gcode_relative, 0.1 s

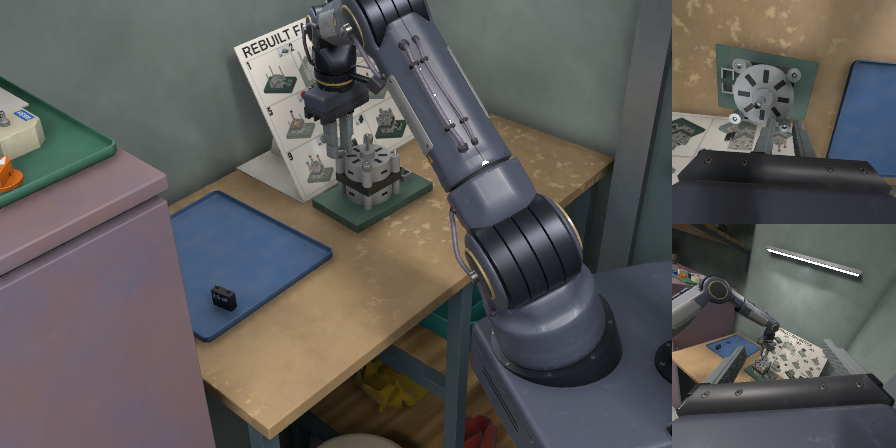R 349 -121 489, 55 83 -7, 78 -48 39, 110. L 583 295 114, 0 0 -100, -53 85 0, 24. Base. Camera -668 588 857, 80 -18 -58, -25 -97 -5

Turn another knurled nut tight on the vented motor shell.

T2 G91 G1 X0.0 Y0.0 Z0.0 A0.0 B0.0 C11.5 S23.9
